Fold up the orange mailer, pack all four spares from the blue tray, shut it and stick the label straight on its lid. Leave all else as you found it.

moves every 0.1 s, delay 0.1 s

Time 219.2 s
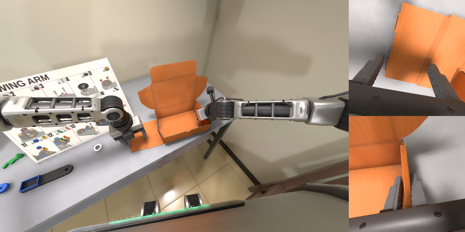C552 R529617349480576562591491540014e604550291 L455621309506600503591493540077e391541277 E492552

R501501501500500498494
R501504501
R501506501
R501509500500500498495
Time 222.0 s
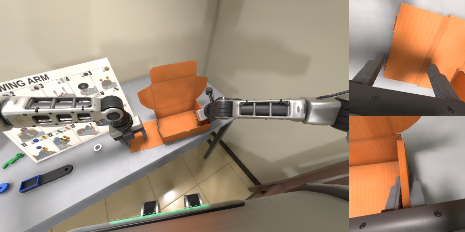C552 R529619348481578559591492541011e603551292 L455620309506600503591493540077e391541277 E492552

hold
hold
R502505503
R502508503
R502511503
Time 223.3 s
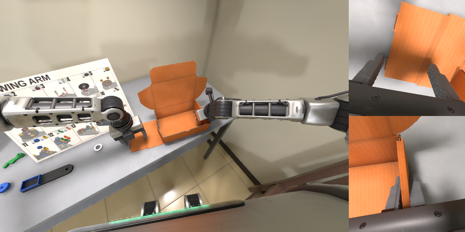C552 R529620350480578559591493541015e603552293 L455621310506600503591493540077e391541278 E492552

hold
hold
hold
hold
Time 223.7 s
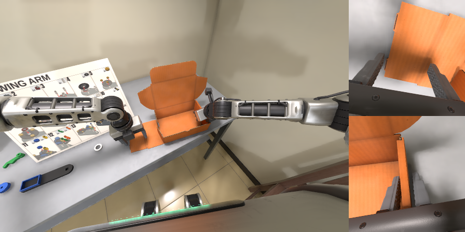C552 R530620350481578559591491541021e603552293 L455621310507600503591493540077e391541278 E492552

R502518502
R502517502
R502518502
R502519502
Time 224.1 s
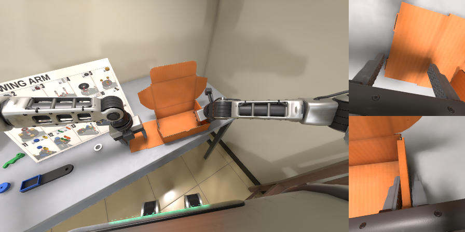C552 R530620349482578559591490541016e603552293 L455621310507600503591493540077e391541278 E492552

R502520501
hold
hold
hold
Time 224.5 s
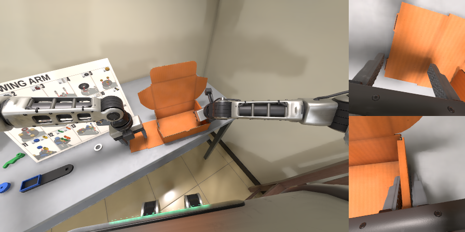C552 R530620350481578559591490541016e603552293 L455621310507600503591493540077e391541278 E492552

R502520502
hold
hold
hold
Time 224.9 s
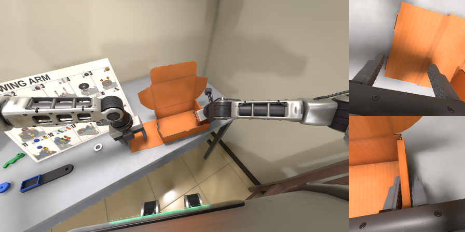C552 R530620350481578559591490541016e603552293 L455621310507600503591493540077e391541278 E492552

L504481511500502500500
L510461519500504500491
L519455521500504500500
L527462515499504500500
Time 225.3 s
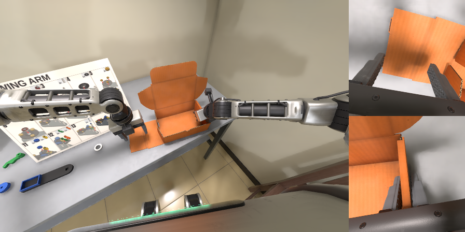C552 R530620350481578559591490541016e603552293 L457612313507600503592492538076e392537280 E492552

L538478507499502499491e526491521
L544497500500501499500e529500521
L534521499500500499491e526512516
L520535502e518519509
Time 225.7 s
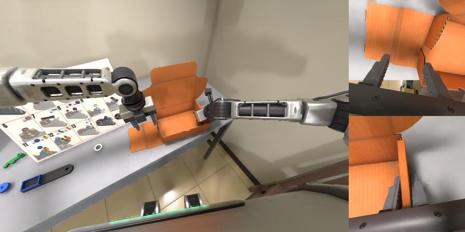C552 R530620350481578559591490541016e603552293 L472602316508600503594492534059e402534288 E492552

L517526507500500499491e517513508
L520506509
L511481506
L495465502
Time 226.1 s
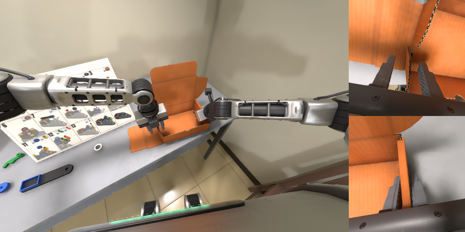C552 R530620350482578559591490541016e603552293 L481611318509600503594491534041e410538292 E492552

L474472500500500501500
L459489499499500501521
L451502499499500501500
L452508500499500501519e467499475
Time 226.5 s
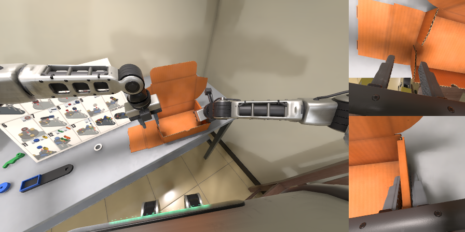C552 R529620350481578559591490541016e603552293 L471600317508600503594492534058e402533288 E492552

L461521500e477505480
L471535500e486512486
L484545500e495519493
L493547501e503522499
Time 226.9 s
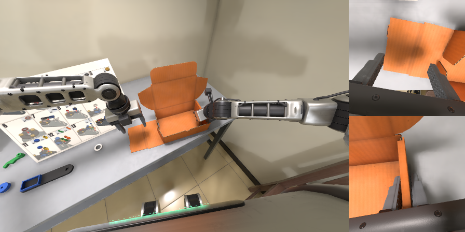C552 R530620350481578559591490541016e603552293 L455608316507600503594492534077e391535279 E492552

L500537502e507518503
L503523503e507511504
L503510503
L502504502
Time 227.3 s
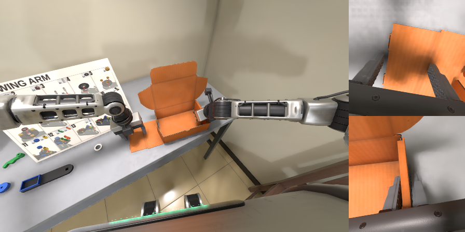C552 R530620350482578559591490541016e603552293 L453623316507600503594493534077e393542279 E492552

L506503503
L510503504
L512500505
L510497504
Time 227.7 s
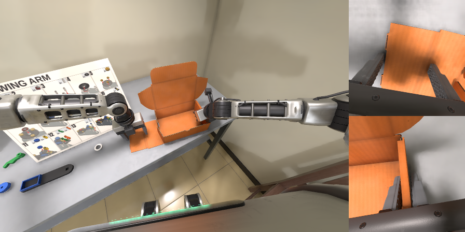C552 R530620350482578559591490541016e603552293 L454623317505600502594494534079e395542281 E492552

L509492504
L511487505500500498494
L515481506501500497500
L521476508501501496491
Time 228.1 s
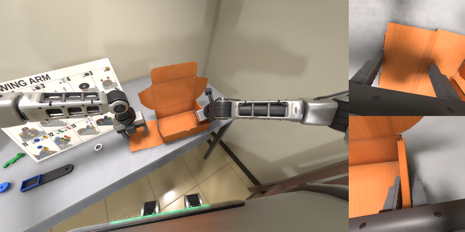C552 R530620350482578559591490541016e603552293 L455621317504600502594496535081e396541282 E492552

L528476510501501496492
L536480513501500495500
L540489515e521496516
L528493511501500497491
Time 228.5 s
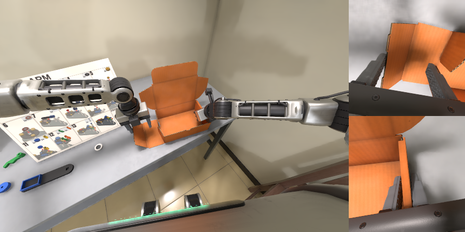C552 R530620350481578560591490541016e603552293 L463611320506600502594494534070e399538285 E492552

L500488501502500497500
R500520501 L470484491501500495491
L453492485501500494500
L451503484502500495491
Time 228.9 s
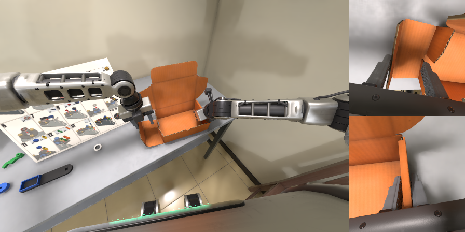C552 R530620350482578559590490541016e603552293 L464605320510599504593489534053e397535284 E492552

R501520500 L455517485501500496500
L463527488500500496491e475506466
L481536495500500497500
L501539503500500499491
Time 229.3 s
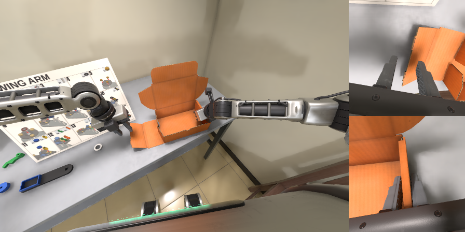C552 R530620350481578559590490541016e603552293 L445611313517598506592481534035e381537267 E492552

L518527508500500500500
L528509511500500499491
L530496512501500499500
L534489514502500497492
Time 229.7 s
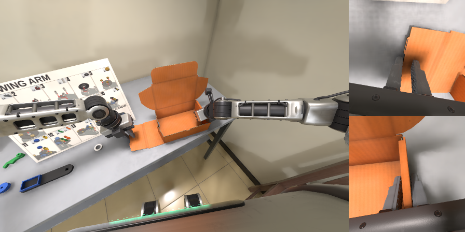C552 R530620350482578559590490541016e603552293 L449622314518598506592481534019e385543270 E492552

R497520500 L540482515503501494500e515496518
L544478514504501491496
L539480513506500492500
L525480511508498494540
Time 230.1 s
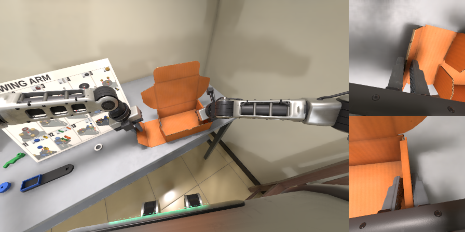C552 R531620351481578559590491542018e603551292 L460614319521597509592477533015e390540277 E492552

L525481513512497493540
R495520498 L526487514513496492529
L528495516513496494500
L528502516511496498495
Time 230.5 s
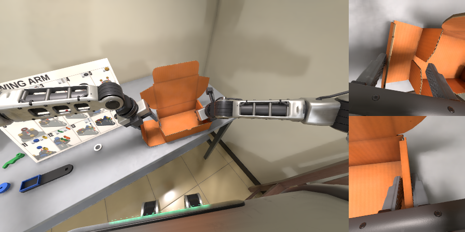C552 R531620351481578560590490541017e603551292 L471606323529592525588464532075e392541279 E492552

L520505513508496500500
R495520497 L510505509506497501500e511503508
L504504505
L501502503502500500500
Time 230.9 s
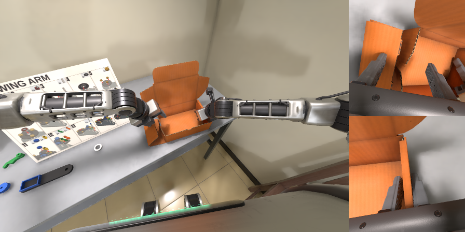C552 R531620350482578560591490541017e603551292 L479607328528588538586460532070e398544283 E492552

L500501502
hold
hold
hold
L500484501499500500500
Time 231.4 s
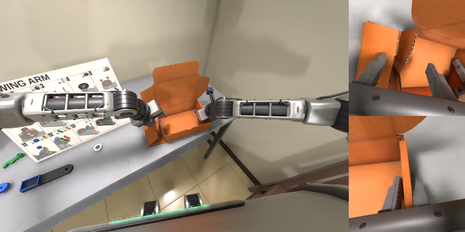C552 R531620350482578560591490541017e603551292 L479607328527588540586459531070e398543283 E492552

L500469499498500501491
L499473492494501504500
L496488484489502507491
L496496480487503508500
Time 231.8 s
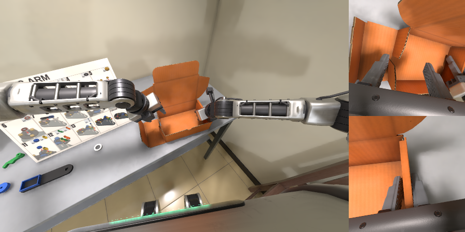C552 R531620350481578560591490541017e603551292 L479598326525590536587463532061e398538284 E492552

L497499479487503508491
L496500480487503509500
L496500482488502508491e509490507
L498500489492501505500
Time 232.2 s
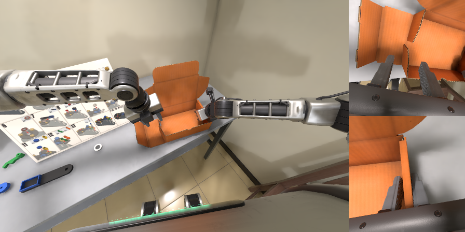C552 R531620350482578560591490541017e603551292 L478596317515597518592480534045e401534287 E492552

L499501497497501502491
hold
L500501502500500500491
L500501502
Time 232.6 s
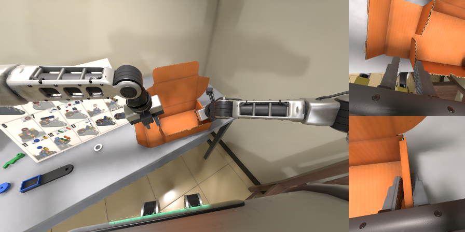C552 R531620350482578560591490541017e603551292 L477596313511599511593486533027e402533288 E492552

L500501502500500500492
hold
L500501502499500500496
hold
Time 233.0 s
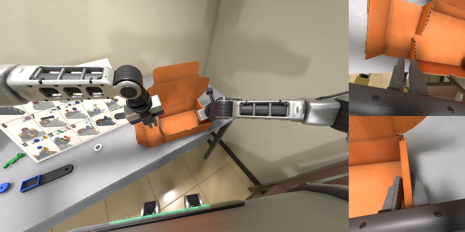C552 R531620350482578560591490541017e603551292 L477596313511599512593486533010e403533288 E492552

L500502502500500500497
L498515498
L496535494
L498545496500499499500
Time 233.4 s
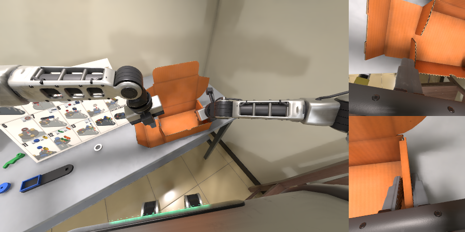C552 R531620350482578560591490541017e603551292 L477598313511599512593486533000e402534288 E492552

L503543502
L512530512501500497500
L522515522501500495500e518508509
L531505521502500494500
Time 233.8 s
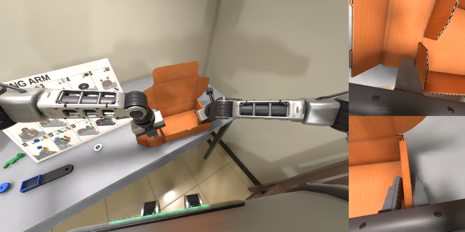C552 R531620350482578560591490541017e603551292 L479615313513598512593484534000e405544288 E492552

L537501511502500493500
L536502498502500493500
L531503488503500493500
L520502487
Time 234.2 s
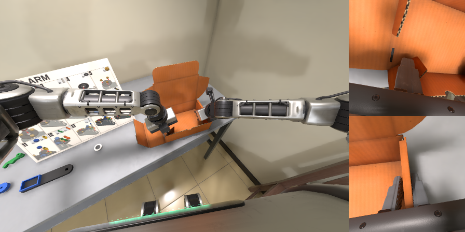C552 R531620350482578560591490541017e603551292 L493616318522597515591475534000e413547292 E492552

L508502494500500498500
L503502499
hold
hold
